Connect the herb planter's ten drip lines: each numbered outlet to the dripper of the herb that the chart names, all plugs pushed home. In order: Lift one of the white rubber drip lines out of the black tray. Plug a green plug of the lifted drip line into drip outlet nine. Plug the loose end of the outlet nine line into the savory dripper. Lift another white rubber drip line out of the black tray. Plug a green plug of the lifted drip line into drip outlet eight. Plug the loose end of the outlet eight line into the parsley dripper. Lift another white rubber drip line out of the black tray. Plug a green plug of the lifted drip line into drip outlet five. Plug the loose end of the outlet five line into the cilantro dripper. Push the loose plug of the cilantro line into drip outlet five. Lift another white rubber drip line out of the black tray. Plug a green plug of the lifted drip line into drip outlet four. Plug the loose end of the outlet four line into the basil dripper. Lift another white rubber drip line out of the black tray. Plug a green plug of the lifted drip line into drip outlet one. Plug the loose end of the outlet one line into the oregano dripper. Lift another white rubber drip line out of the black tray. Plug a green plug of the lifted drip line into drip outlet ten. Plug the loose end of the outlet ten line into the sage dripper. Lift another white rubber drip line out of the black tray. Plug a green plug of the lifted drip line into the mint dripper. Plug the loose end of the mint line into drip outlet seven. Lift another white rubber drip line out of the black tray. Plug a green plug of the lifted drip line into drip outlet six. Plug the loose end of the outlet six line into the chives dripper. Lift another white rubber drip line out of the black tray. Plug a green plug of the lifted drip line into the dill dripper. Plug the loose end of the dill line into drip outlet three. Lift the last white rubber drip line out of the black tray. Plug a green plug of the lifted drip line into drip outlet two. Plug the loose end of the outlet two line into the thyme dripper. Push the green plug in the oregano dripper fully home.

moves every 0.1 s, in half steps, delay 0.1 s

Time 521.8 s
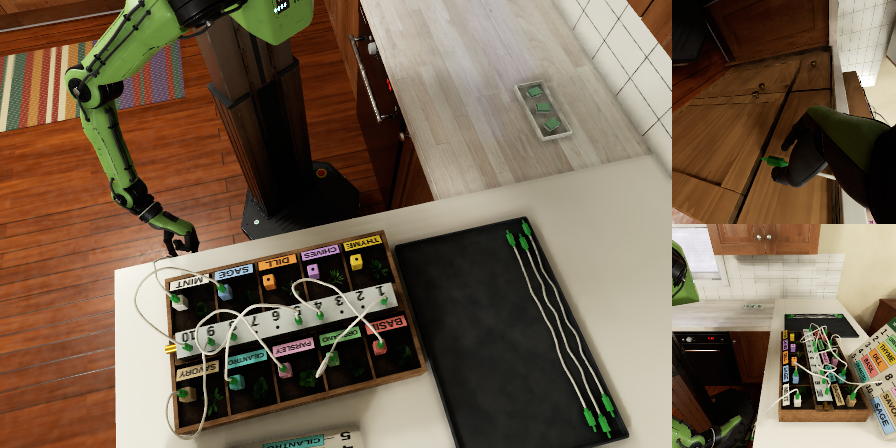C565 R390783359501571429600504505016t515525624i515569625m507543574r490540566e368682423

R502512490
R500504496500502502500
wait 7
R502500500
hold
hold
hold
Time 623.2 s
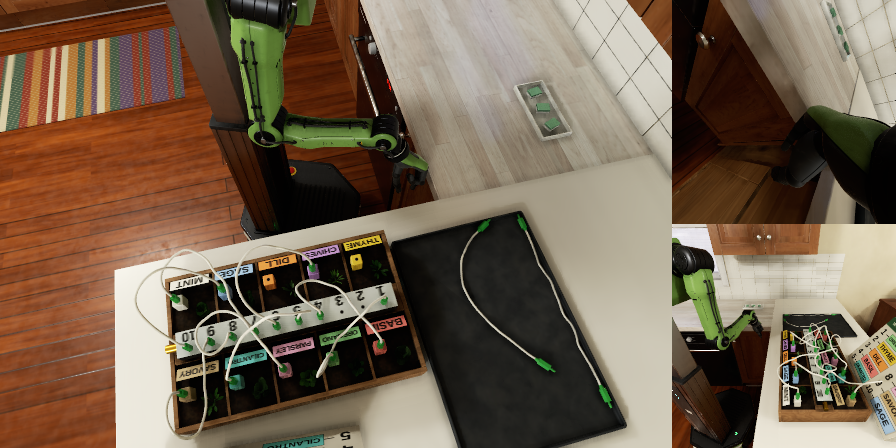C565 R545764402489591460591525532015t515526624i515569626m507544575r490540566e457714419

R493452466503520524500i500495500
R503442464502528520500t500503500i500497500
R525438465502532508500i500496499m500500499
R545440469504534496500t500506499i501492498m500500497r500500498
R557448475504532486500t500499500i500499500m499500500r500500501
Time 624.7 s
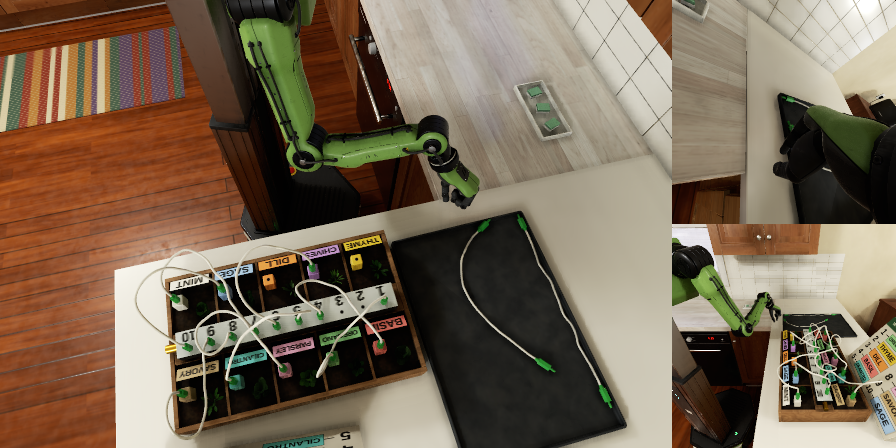C565 R572741376491599490590504457007t515532624i515563626m507544574r490540566e482709397

R531496457510532484500
R533494457510532484500
R537494457512530482500
R535500461512528482500
R531504465510524484500
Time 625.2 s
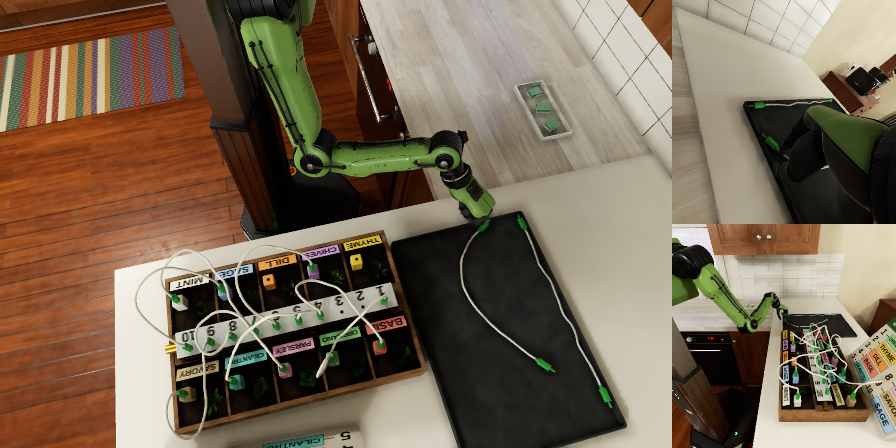C565 R581740366505600501574497433006t515532624i516563626m507544574r490540566e488706392

R523514471508518488500
R516522480506512490500
R506518490504506494500
hold
hold
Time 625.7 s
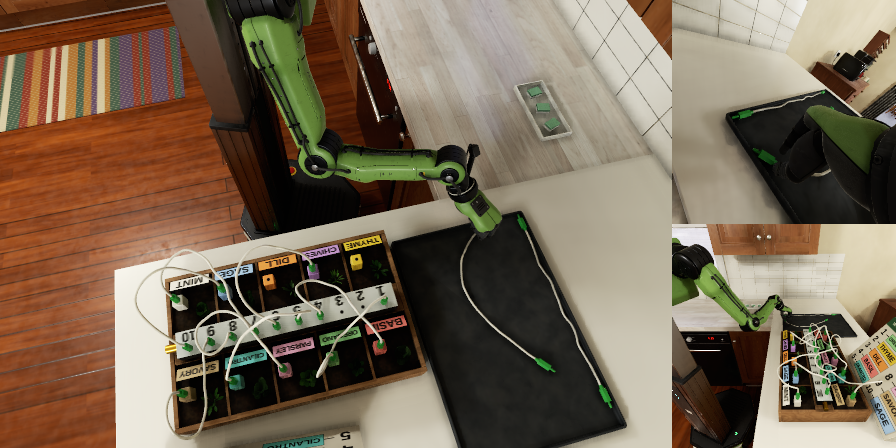C565 R585744362513599505567495426006t515532624i516563626m507544574r490540566e489705391

R500500500
hold
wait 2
R504510500500496506500
R508522500498494510500
R506526500
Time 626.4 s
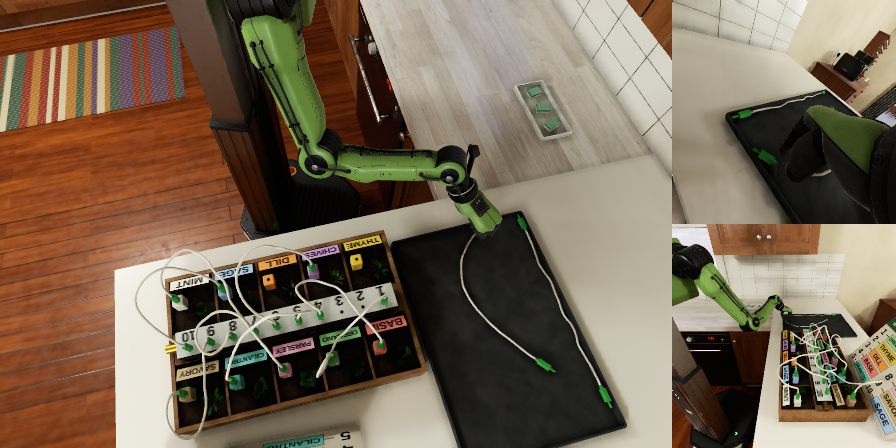C565 R586746361510599505568497427006t515532624i516563626m507544574r490540566e492704391

R502524500500498502500
hold
R498504502
hold
hold
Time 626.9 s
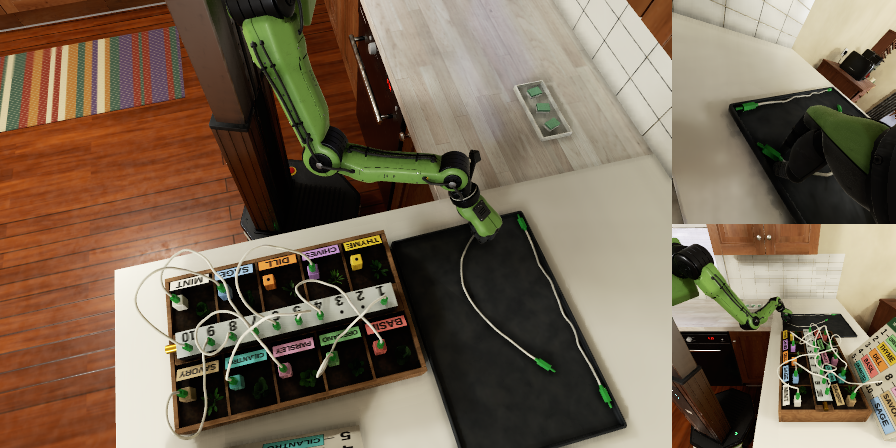C565 R586749361508600505569498428005t515533624i516563626m507544574r490540566e492704392

hold
hold
Rt500498501
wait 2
Rt500504500i500494500
Rt500505500
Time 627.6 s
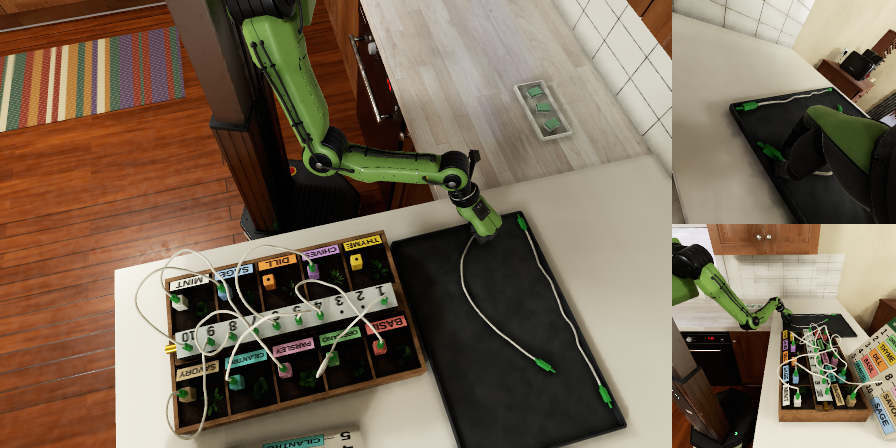C565 R586749362508600505569498428004t515534625i516562626m507544574r490540566e492704392

Ri500494500
R502502498t500505500i500498499
Rt501503499i501494498
Rt501508497i502489496m500500497r500500498
Rt501511496i502486496r500500497
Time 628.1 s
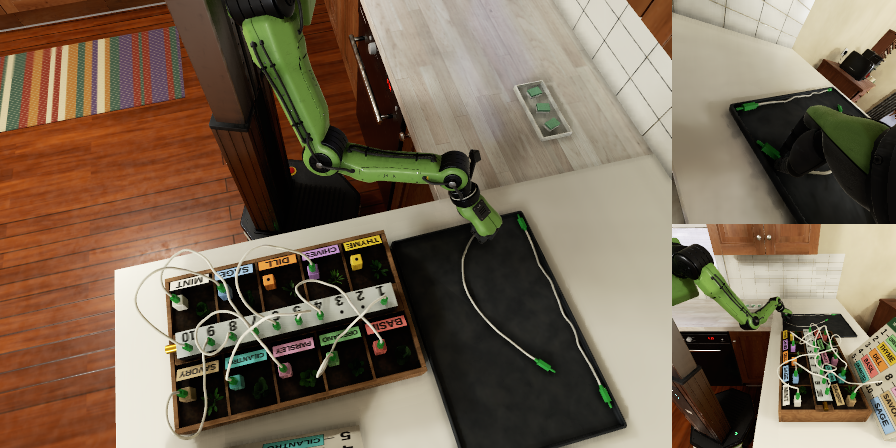C565 R586749361508600505569498428000t515538624i516556625m507544574r490540566e492704392

Rm500500497
Rm500500497r500500497
Rm500500497r500500497
Rt501512496m500500497
Rm500500497r500500497
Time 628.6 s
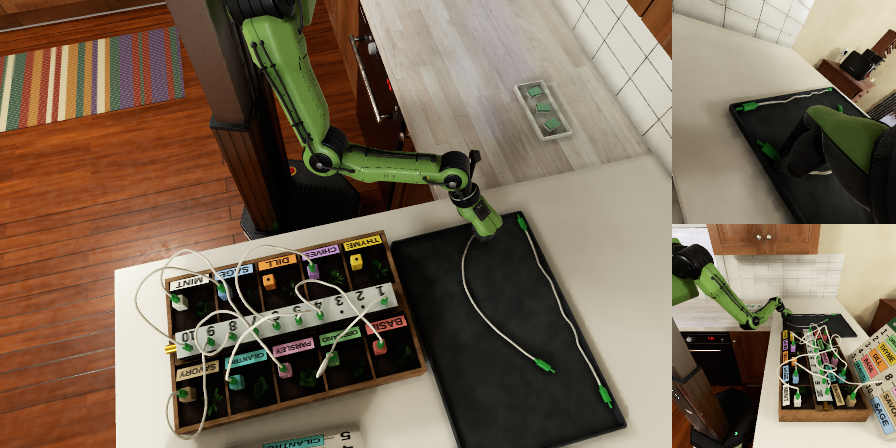C565 R586749361508600505569498428000t515537624i516554626m507544568r490540561e492704392

hold
Rm500500497r500501497
hold
R500496500m500500497r500501498
R500488500
R500478500m500501498r500501498
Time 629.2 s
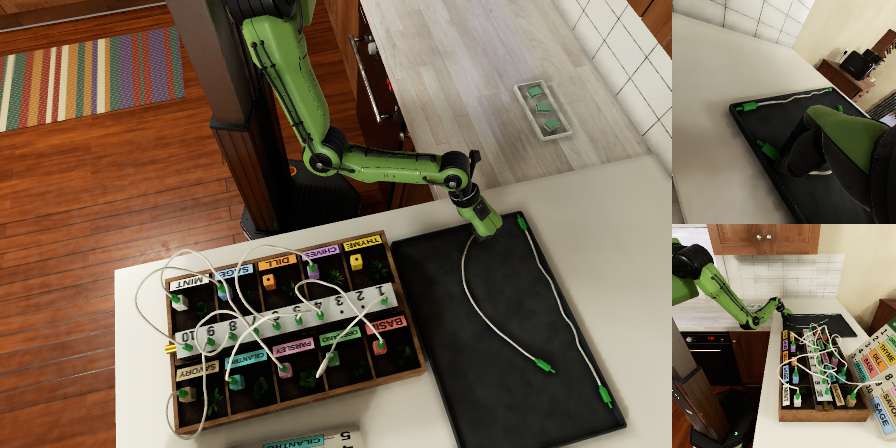C565 R586749361508600505569498428000t515537624i516554626m507544565r490541557e492704392

R498470500498500500500
R496464500
R494460500498502500500
R492460498498502500500
R492462498
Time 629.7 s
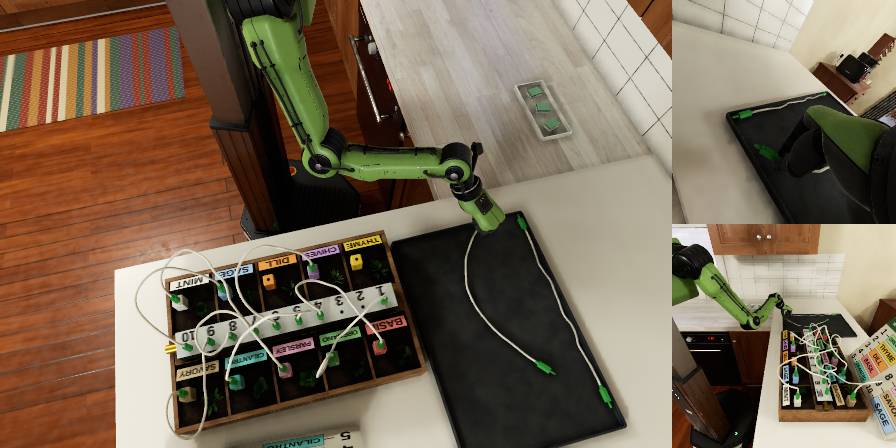C565 R585740361508600503569497427000t515537624i516554626m507545563r490542556e491704390

R494474500498500502500
R498488500
hold
hold
hold
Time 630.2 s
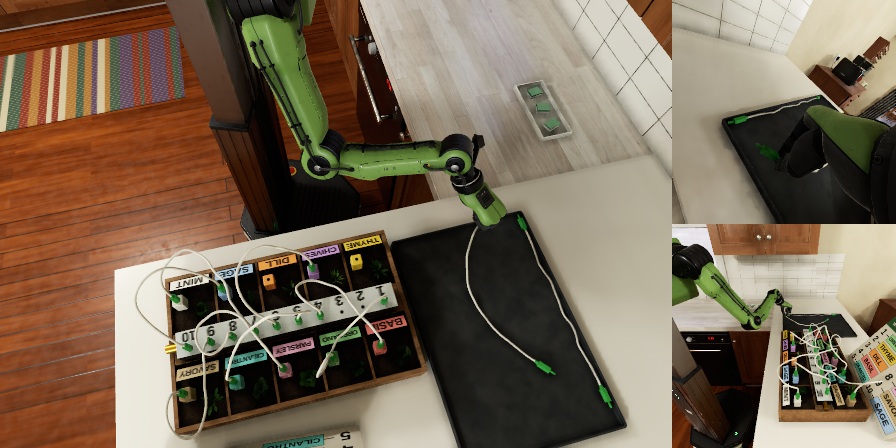C565 R584736361507600502568496427000t515537624i516554626m507545563r490542556e492703389

hold
hold
hold
hold
hold
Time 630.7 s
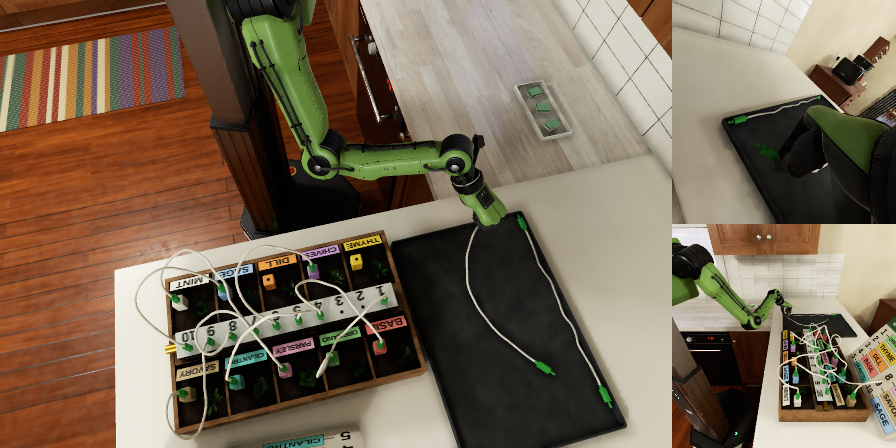C565 R584736361507600502568496427000t515537624i516554626m507545563r490542556e492703389

hold
hold
hold
R486502512498494498500
R471506525494486498500
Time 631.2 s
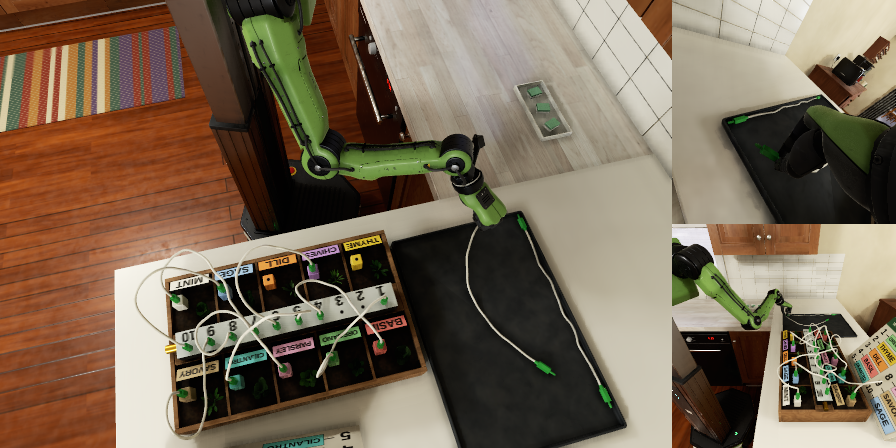C565 R584736361507600502569496427000t515537624i516554626m507545563r490542556e490704389

R457508533490478498500
R451506539488474498500
R445506543488472496500
R445508545488472494500
R445510543488470494500
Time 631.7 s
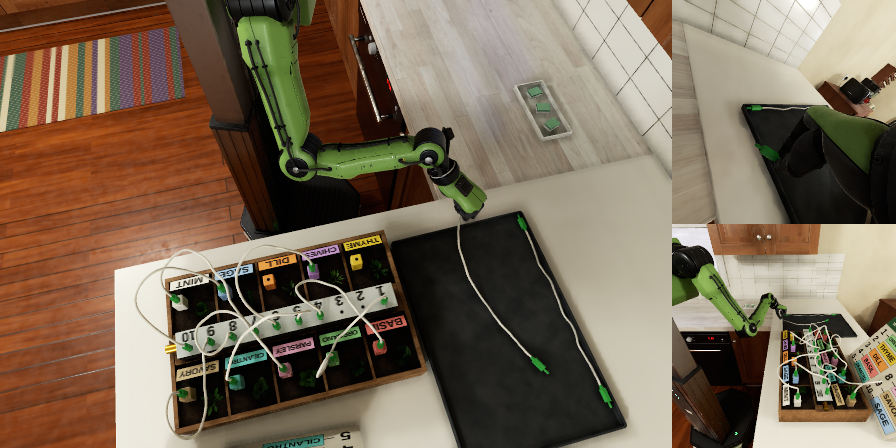C565 R572737370510599493582487444000t515537624i516554626m507545563r490542556e472708391

R447510543486470492500
R445510545486468490500
R445512547488468488500
R445516545488468486500
R445520543490468486500
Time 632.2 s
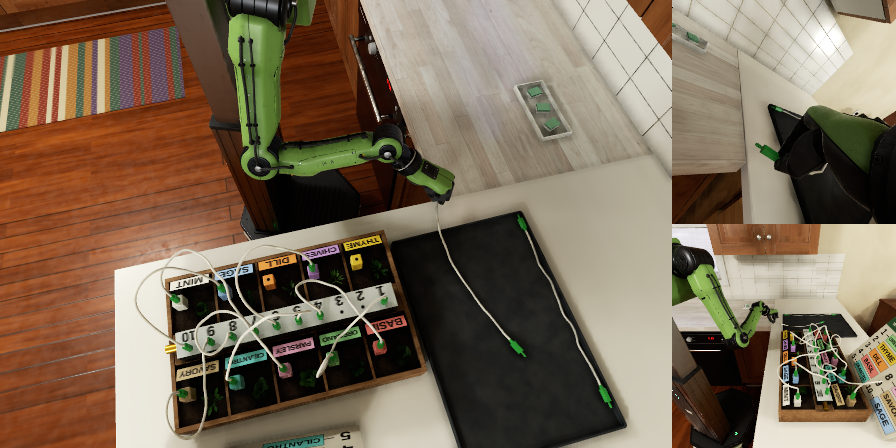C565 R558740381522596485592474472000t515537624i516554626m507545563r490542556e449707393

R445520543490470486500
R445520543492472484500
R447522543492474484500
R447526541492478486500
R447530539494482486500
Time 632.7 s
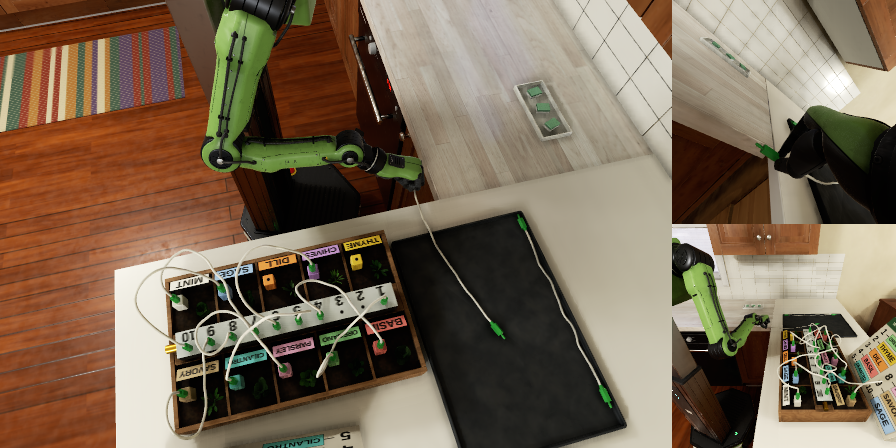C565 R545745393539591484592461499000t515537624i516554626m507545563r490542556e430702398

R449532535494484486500
R455528529494488488500
R464520521494492492500
R480510510
R494502502500498498500
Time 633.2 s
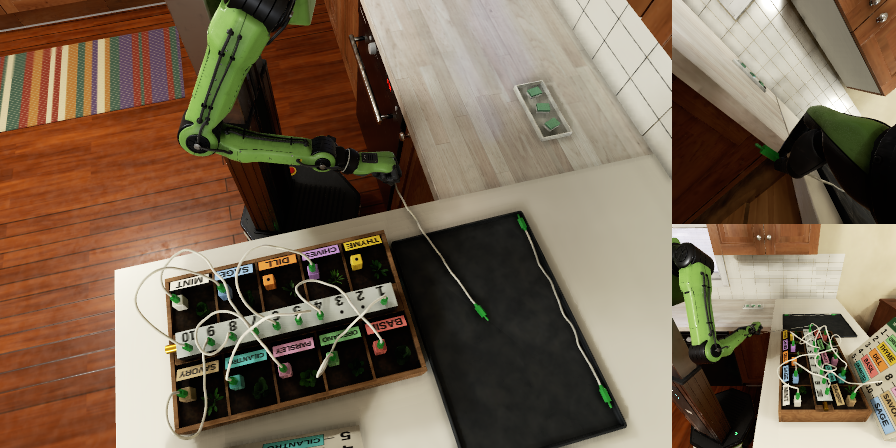C565 R534752401549585483587452512000t515537624i516554626m507545563r490542556e420699405

R500500498
hold
hold
Ri502489496r500501500
Rt501506498i501495498m500500502r500500502
Rt500496499i499506499m500498506r500499505
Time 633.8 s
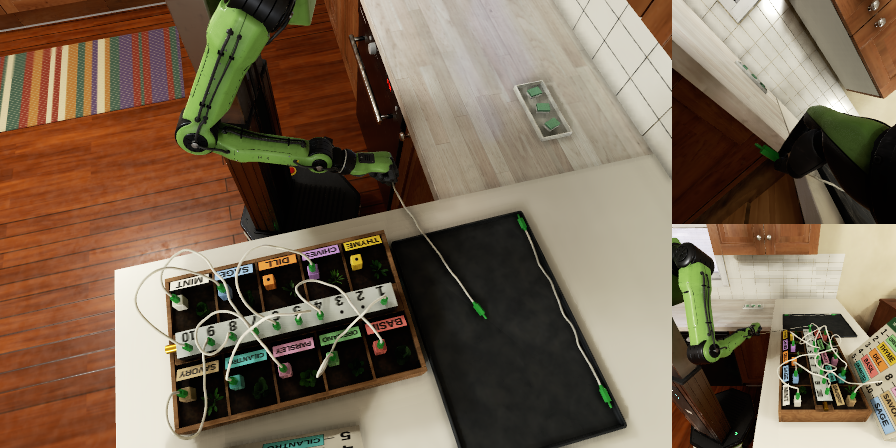C565 R534752400550585484587452512000t515537624i516554626m507545563r490543556e420699404

Rt500489500i499513500m500499507r500496508
Rt500487500i499514500m500499504r500498507
Rm500500502r500499506
Rt500496500m499500502
Ri500501500
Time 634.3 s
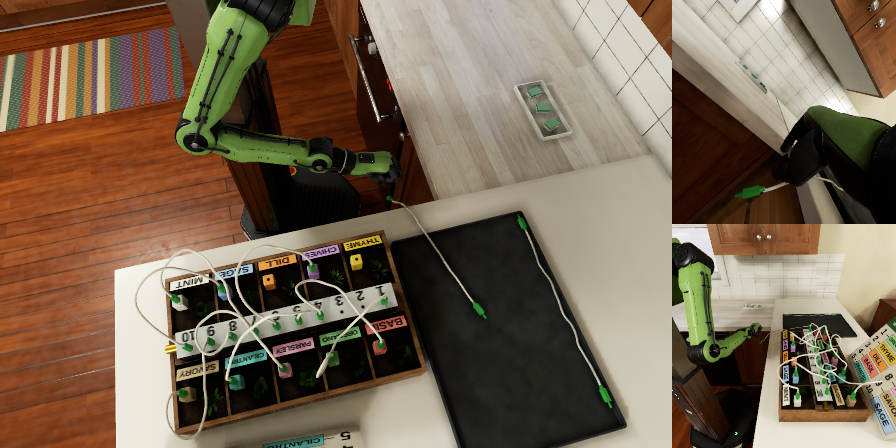C565 R534752400550585484587452512016t515525624i515568625m507544570r490540565e420699404

Rm500500502
Rm500500502
R502502500500502502500m500500502
R510512496496504510500m500500502
R518522490492508520500
